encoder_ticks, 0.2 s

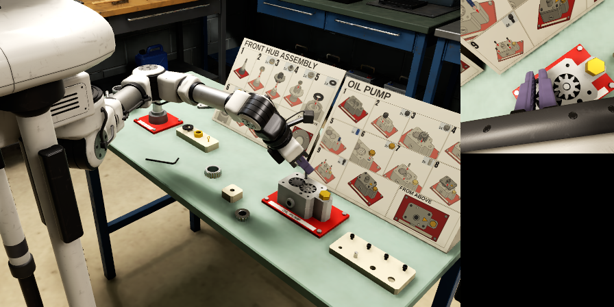R joints -34 88 86 126 125 77 -66, 706 -258 104, 56 -31 -77, -48 -88 0, 6. Torso joints 631. Base. Camera -131 -783 717, 62 59 -51, 69 -72 1
1664,3046,3031,3479,3475,2922,1292,6,631,0,0,2048

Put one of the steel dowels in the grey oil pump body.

1665,3042,3038,3479,3482,2921,1290,0,631,0,0,2048
